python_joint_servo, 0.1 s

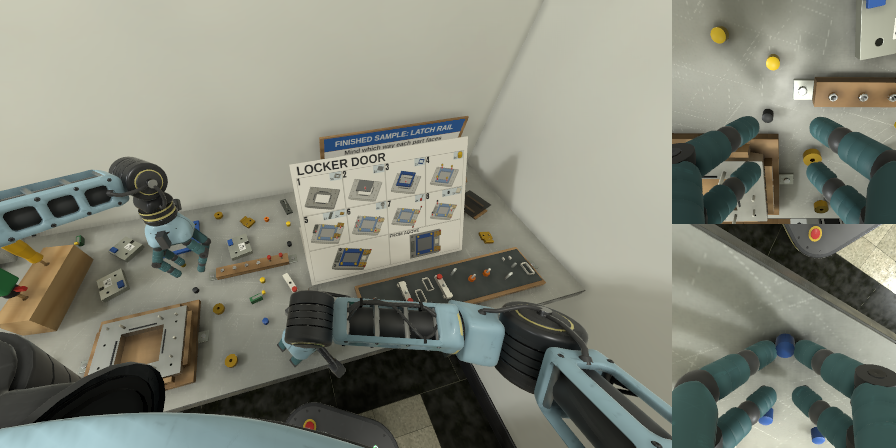R joints 52 2 -95 103 44 -85 -47, 269 127 20, 11 17 -98, -86 51 0, 10, tips 18 -12 132, 19 14 132, -19 14 131, -19 -13 131. L joints 79 89 -96 107 -86 81 -44, 345 421 88, -18 -11 -98, 49 -87 1, 33, tips 19 25 131, 19 -25 131, -19 -25 131, -19 25 131. Torso joints 767. Base. Camera 126 22 612, 61 16 -77, 25 -97 0
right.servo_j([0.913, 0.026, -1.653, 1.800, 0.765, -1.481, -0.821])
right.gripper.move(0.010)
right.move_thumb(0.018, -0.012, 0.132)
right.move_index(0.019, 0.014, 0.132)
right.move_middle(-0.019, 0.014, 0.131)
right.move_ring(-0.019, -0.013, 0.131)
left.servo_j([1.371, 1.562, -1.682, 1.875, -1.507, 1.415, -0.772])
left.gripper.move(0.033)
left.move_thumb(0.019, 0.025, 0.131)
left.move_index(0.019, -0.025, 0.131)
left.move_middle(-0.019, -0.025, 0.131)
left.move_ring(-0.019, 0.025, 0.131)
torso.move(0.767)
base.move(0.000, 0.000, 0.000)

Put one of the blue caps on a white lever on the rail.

right.servo_j([0.910, 0.025, -1.657, 1.794, 0.762, -1.475, -0.821])
right.gripper.move(0.009)
right.move_thumb(0.018, -0.013, 0.131)
right.move_index(0.019, 0.013, 0.131)
right.move_middle(-0.019, 0.009, 0.131)
right.move_ring(-0.019, -0.008, 0.131)
left.servo_j([1.371, 1.561, -1.681, 1.874, -1.507, 1.416, -0.773])
left.move_middle(-0.019, -0.025, 0.132)
left.move_ring(-0.019, 0.026, 0.131)
